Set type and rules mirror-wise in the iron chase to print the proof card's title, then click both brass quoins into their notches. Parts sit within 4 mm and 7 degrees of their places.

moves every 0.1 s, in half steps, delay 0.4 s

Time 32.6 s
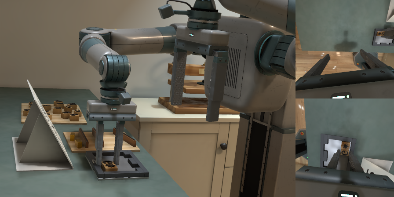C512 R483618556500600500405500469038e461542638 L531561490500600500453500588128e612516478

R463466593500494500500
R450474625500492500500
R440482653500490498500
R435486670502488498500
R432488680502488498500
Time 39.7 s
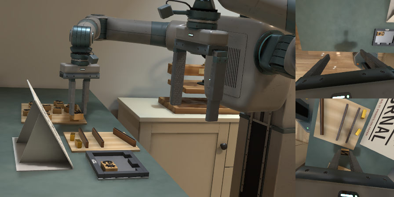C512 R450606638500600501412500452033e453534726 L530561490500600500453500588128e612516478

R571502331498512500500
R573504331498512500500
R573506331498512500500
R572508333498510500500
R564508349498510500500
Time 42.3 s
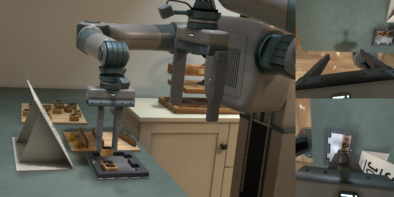C512 R481609562500600500405500470033e457537643 L530561490500600500453500588128e612516478

R502526500
hold
hold
hold
hold
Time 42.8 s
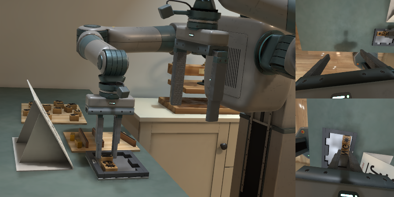C512 R481616561500600500405500469033e458541643 L530561490500600500453500588128e612516478

R500498502500500500510
R500498502500500500505
hold
hold
hold
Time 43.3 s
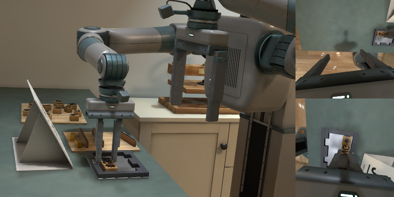C512 R482618561500600500405500469033e458542643 L530561490500600500453500588128e612516478

hold
R500478502
R499460506
R490450528
R480456556500498500508
R464468595500494500500
R451476627500490498500
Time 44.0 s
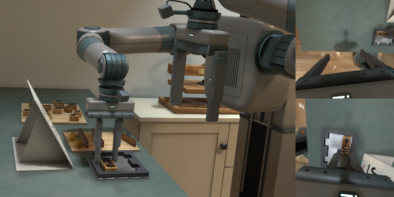C512 R481617561500600500405500469038e458542643 L530561490500600500453500588128e612516478

R439484655500488498500
R433486674500488498500e457486672 Le496498501
R431488683500488500500
R429490687502488500500
R429490687502488500500
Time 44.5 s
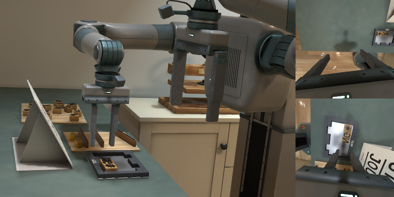C512 R476610575500600500406500466046e453538654 L530561490500600500453500588128e612516478

R428492689502486500500
R428494689502486500500
R428496689502486500500e533494689
R430496689502488500500e546492681
R430496689502488500500e559492675
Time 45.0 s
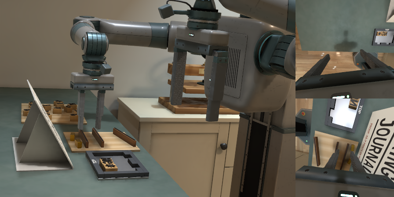C512 R462608609500600499409499458046e447535690 L530561490500600500453500588128e612516478

R429498687502488500500e568498666
R429498687502486500500e574500655
R427500687502486500500e580502642
R427500687502486500500e582500629
R427502687502488500500
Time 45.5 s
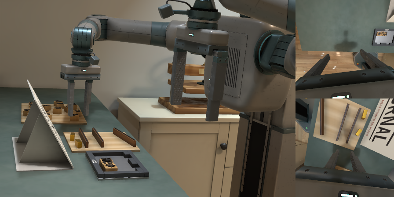C512 R448607645500600499413500450046e453534727 L530561490500600500453500588128e612515478

R429502687502488500500
R429504687500488502500
R431504684500488502500
R436506667500488502500
R445506644502490502500
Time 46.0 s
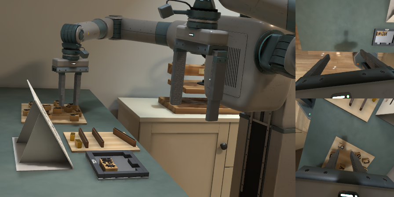C512 R433607681501600499418500443046e469534755 L530561490500600500453500588128e612515478

R460508607502492502500
R473508575
R484504543
hold
hold
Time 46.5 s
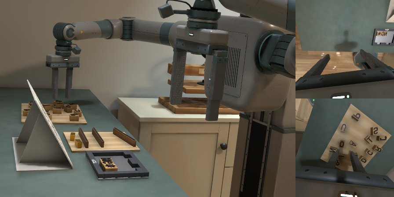C512 R421609713501600499423500436046e483535770 L530561490500600500453500588128e612515478

hold
hold
hold
hold
R502498498
R503498495
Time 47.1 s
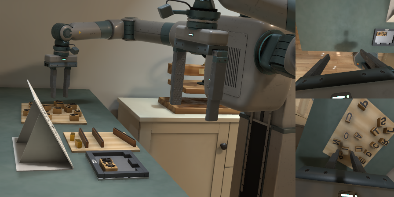C512 R418610721500600500424500435046e485536772 L530561490500600500453500588128e612515478

hold
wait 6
R502514500500498500495
R504530501
R504540501
R502538502
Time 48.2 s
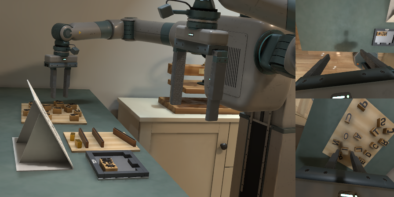C512 R418610720500600500424500435046e485536772 L530561490500600500453500588128e612515478

R502526500
hold
hold
R502500500
R502500500500500500488
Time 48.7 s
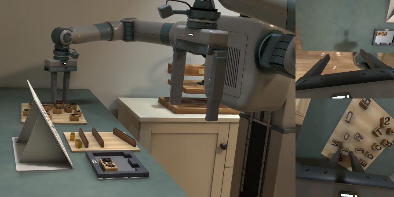C512 R418615720500600500424500435041e485537772 L530561490500600500453500588128e612515478

hold
hold
R502498500500500500494
R502498500500500500493
R502498500500500500504
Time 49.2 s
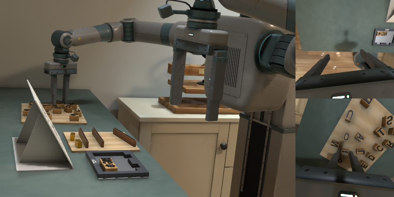C512 R418617720500600500424500435033e485537772 L530561490500600500453500588128e612515478

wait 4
R502482502
R502466500
R504450497
R507446491
R514456472500502500500
R524468446500504500500e483490484 Le498500500
R537480411500508500500e470490474
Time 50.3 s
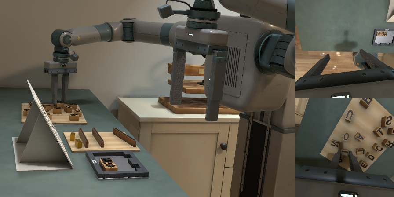C512 R418615720500600500424500435033e485537772 L530561490500600500453500588128e612515478

R550484379500510500500 Le496508499
R561486353500510500500
R568490338500512500500
R571492329500512498500
R575492325500512498500e417498405
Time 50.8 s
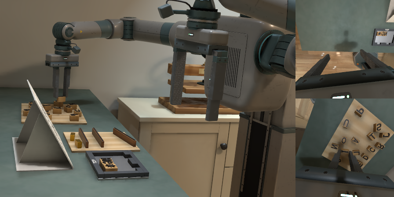C512 R421608713500600500423500436033e484535771 L530561490500600500453500588128e612515478

R575494325498512498500e415496392
R575494325498512500500e417496377
R575496325498514500500e419496367
R575496325498514500500e421500354
R575496325498514500500e428498343
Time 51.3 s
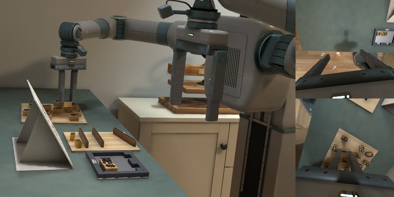C512 R432606683500600501418500442033e472535758 L530561490500600500453500588128e612516478

R575498325498512500500e434502334
R575500325498512500500e445500326
R575500325498512498500
R575500325498514498500
R575502325498514500500
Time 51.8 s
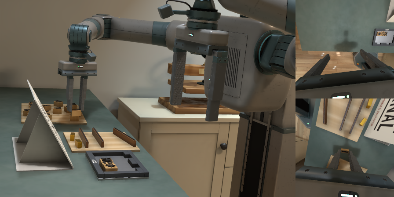C512 R446605649500600501413500450033e456534733 L530561490500600500453500588128e612516478

R575504325498514500500
R575504325498512500500e505506309
R573506325498512500500e518502313
R571506329498512500500e531502315
R565508344498512500500e538506334
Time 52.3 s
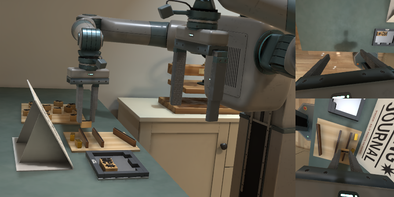C512 R460606615500600501409501458033e447534699 L530561490500600500453500588128e612516478

R558508366498510500500e541510358
R544508400e535510396
R530508433498506500500e526514431
R517506463
R508504485498502500500
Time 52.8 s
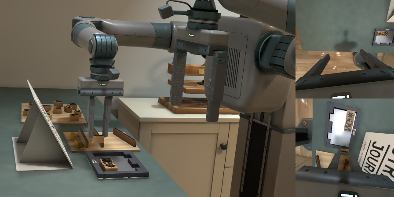C512 R474607581501600501406501465033e450535662 L531561490500600500453500588128e612516478

R501500496
hold
hold
hold
hold
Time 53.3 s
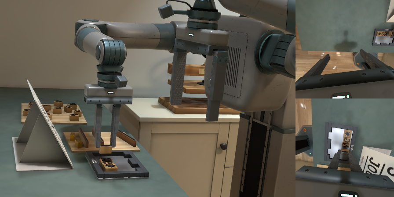C512 R480609567501600501405501469033e455536648 L530561490500600500453500588128e612516478

R501498504
R501498506
hold
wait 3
R501510504
R500524502
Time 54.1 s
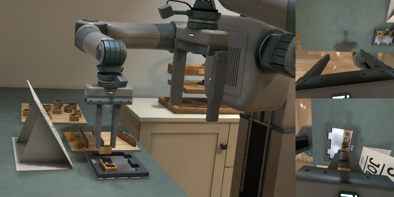C512 R480609567500600501405501469033e455536648 L530561490500600500453500588128e612516478

R500538502498500502500
R502544500
R502536500
R502526500
hold
hold
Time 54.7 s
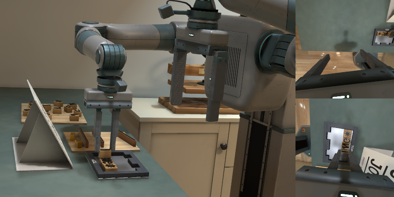C512 R480613567500600500405500469033e455538648 L530561490500600500453500588128e612516478

hold
hold
R500498502500500500510
R500498502500500500505
hold
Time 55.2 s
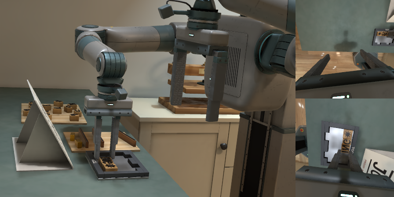C512 R480617567499600500405500469033e456541648 L530561490500600500453500588128e612516478

hold
hold
hold
hold
R500480502
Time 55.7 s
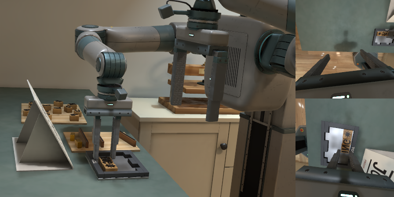C512 R480617567500600500405500469038e456541648 L530561490500600500453500588128e612516478

R499462506
R490452526
R478456552500500500508
R457466589
R439474618
R425482645
R417486658500498498500
R410488665
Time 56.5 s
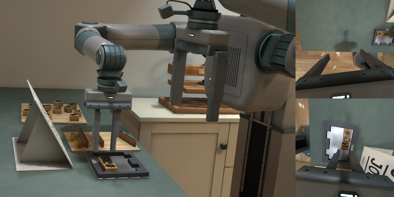C512 R479612569499600500405499469046e454538651 L531561490500600500453500588128e612516478

R404490668e486488674
R400492669
R396492668
R390494666502498500500
R384496665
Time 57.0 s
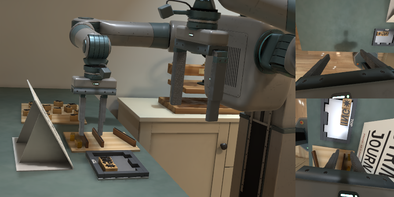C512 R465608595500600499405499468046e447536679 L530561490500600500453500588128e612516478

R379498664
R375498663e535498622
R368500660e534496606
R364500658
R360504657
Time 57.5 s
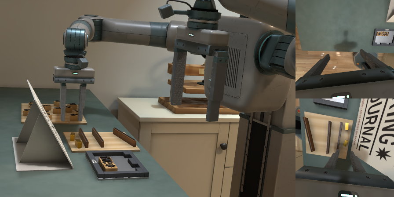C512 R444607626500600499405500468046e449535712 L530561490500600500453500588128e612516478

R361504653500498502500
R371508639
R389508620
R415508590
R441508562
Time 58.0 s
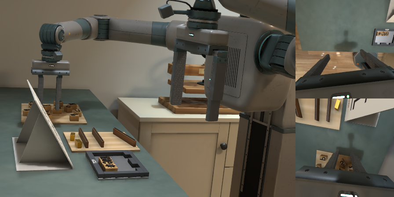C512 R418607657501600500406500467046e456535733 L530561490500600500453500588128e612516478

R467506533
hold
hold
hold
hold
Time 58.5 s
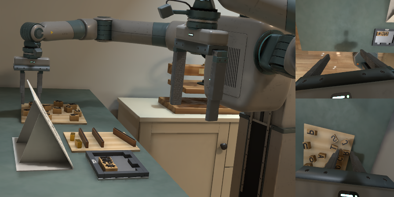C512 R397609679501600499406500466046e459536739 L530561490500600500453500588128e612516478

hold
hold
R504498497
hold
hold
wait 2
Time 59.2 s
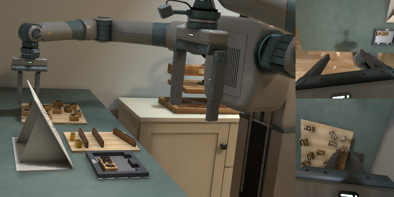C512 R395610681500600500406500466046e459536739 L530561490500600500453500588128e612516478

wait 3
R502514500500500500495
R502530502502502500500
R502540502e497510490
R500538502
R500526500
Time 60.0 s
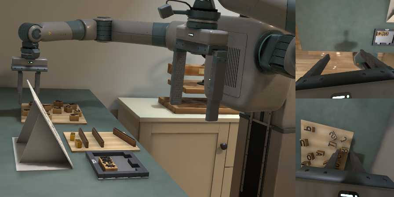C512 R396610680500600500406500466046e458536738 L530561490500600500453500588128e612516478

hold
hold
hold
R502500502500500500488
hold
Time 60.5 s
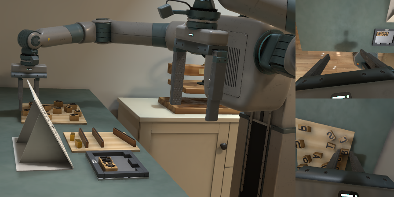C512 R395616680500600501406500467041e458538737 L530561490500600500453500588128e612516478

hold
R502498502500500500494
hold
hold
hold
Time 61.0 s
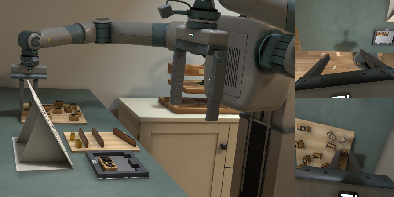C512 R395617680500600501406500467033e458538737 L530561490500600500453500588128e612516478

hold
R500498502
hold
hold
R502498502
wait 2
R502482502
R502466502
R504450497
R509446493
R522454474
R539468452
R561478422
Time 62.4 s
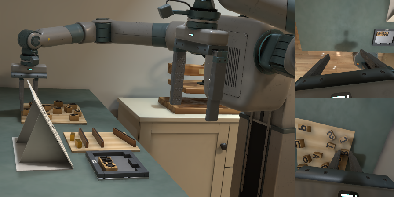C512 R395615681500600501406500467033e458538738 L530561490500600500453500588128e612516478

R581484395
R598486372e479494455
R610488358e473494439
R617490351e472492425
R618492347e466498410
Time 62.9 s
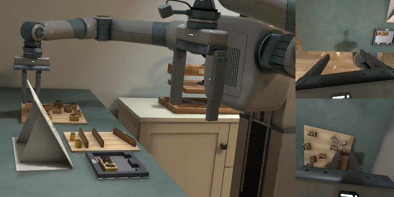C512 R400608675500600501405500467033e458535737 L530561490500600500453500588128e612516478

R620494346498502498500e466500398
R618496346e469502387
R620498346e471502377
R620498346e473502364
R620500346e478502356
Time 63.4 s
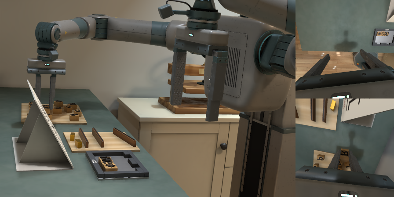C512 R420606648499600501406500467033e453534726 L530561490500600500453500588128e612516478

R620500346e487504346
R619504348e494506341
R619504348e503508336
R619506348500502500500e515506332
R617508351
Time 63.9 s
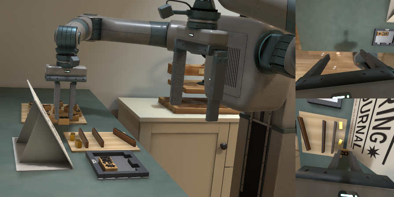C512 R442606618500600501405500468033e448533703 L530561490500600500453500588128e612516478

R607508364
R593510383
R570510413
R550510440
R527506468
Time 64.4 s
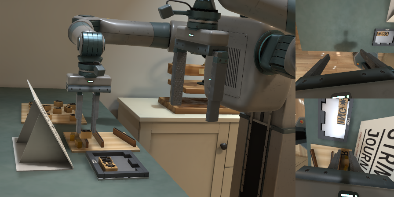C512 R465607588500600501405500469033e448534671 L530561490500600500453500588128e612516478

hold
R504500497498500500500
hold
hold
hold
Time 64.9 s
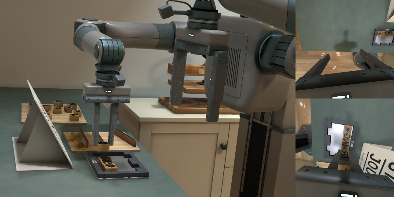C512 R478609571500600501405500469033e454536652 L530561490500600500453500588128e612516478

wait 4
R501510504
R500522502
R500538502
R502542500
R502538500
R502526500498500500500
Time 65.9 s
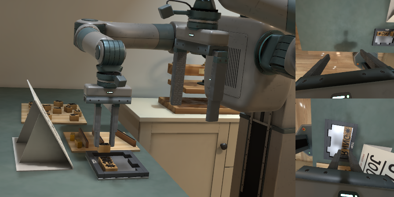C512 R479609570500600501405500469033e454536651 L530561490500600500453500588128e612516478

hold
hold
hold
hold
R500498502500500500510
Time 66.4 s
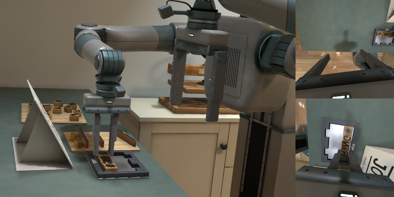C512 R479617570500600501405500469033e454541651 L530561490500600500453500588128e612516478

R500498502500500500505
hold
hold
hold
hold
